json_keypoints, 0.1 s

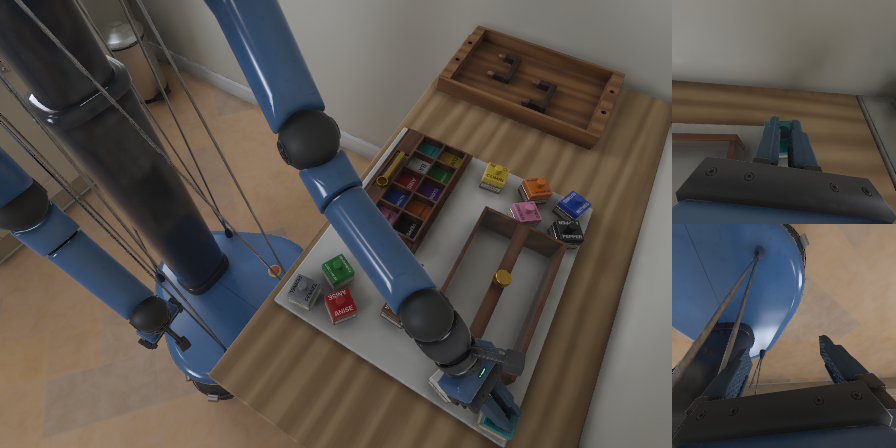R 59 -216 539, -30 0 -95, 14 -99 -4, 94. L 787 -3 875, 80 -8 -60, -9 -100 0, 17. Base. Camera 617 -212 1568, -31 42 -85, 82 58 -1
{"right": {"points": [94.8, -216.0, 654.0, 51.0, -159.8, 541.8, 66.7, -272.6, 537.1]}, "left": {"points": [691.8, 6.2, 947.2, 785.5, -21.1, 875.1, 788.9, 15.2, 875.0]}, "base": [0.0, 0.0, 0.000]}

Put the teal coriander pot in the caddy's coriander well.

{"right": {"points": [94.7, -216.0, 653.9, 51.0, -159.8, 541.7, 66.7, -272.6, 537.0]}, "left": {"points": [691.7, 6.6, 966.9, 786.2, -12.5, 894.7, 788.1, 7.4, 894.7]}, "base": [-0.1, 0.0, 0.000]}
